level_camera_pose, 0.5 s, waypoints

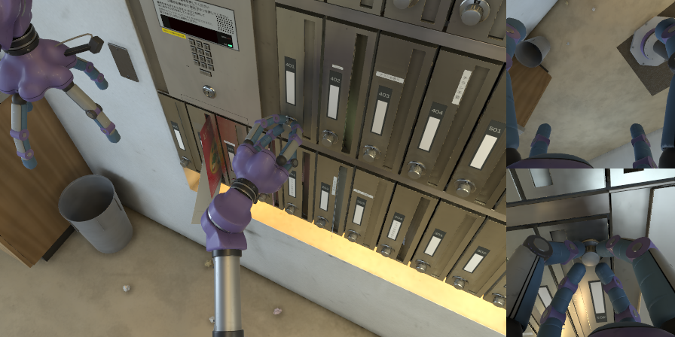R 15 789 693, 50 0 87, -53 -80 30, 27, tips 0 -24 179, 24 0 180, 0 23 180, -24 0 179. L -413 616 596, 0 100 0, 90 0 -43, 195, tips 0 110 179, 110 0 179, 0 -110 179, -110 0 179. Camera 1881, -6 80 59, 100 8 0
R504697423550500587447420530027t500500500i500500500m500500500r500500500 L397654399500600500590500457195t500500500i500500500m500500500r500500500

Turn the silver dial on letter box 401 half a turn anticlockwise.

R504697424550500587447420530006t500515493i479500489m500479489r521500490
